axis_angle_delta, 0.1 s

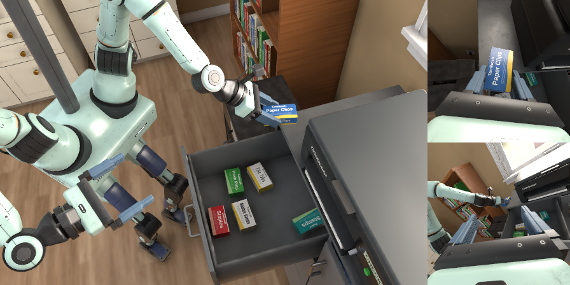R 319 -169 1078, 34 94 -8, 87 -34 -36, 94. L 442 234 918, 63 39 -67, 53 -85 0, 53. Camera 695 -350 1682, -37 45 -81, 85 52 -11

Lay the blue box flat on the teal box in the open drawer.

right position: 0.0 0.0 0.0
left position: -0.2 -6.1 -3.7; rotation: 0.06 -0.02 1.00 7.5; gripper: 5.1
